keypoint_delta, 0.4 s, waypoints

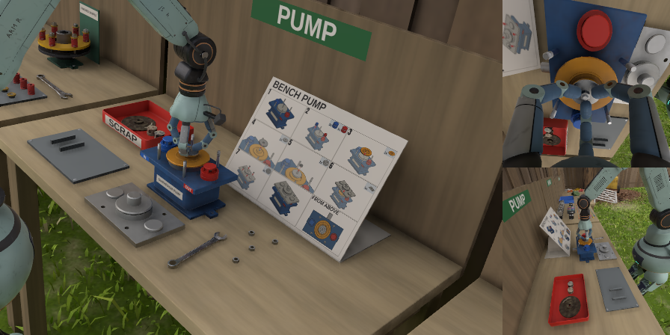R -76 630 1214, 1 100 0, -93 1 -36, 18, tips 0 -17 132, 15 8 132, -15 8 132. Base. Camera 758, 6 48 88, 99 -12 0

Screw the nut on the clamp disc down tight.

R500500500496501497505501502t500505500i496498500m504498500 B499500500
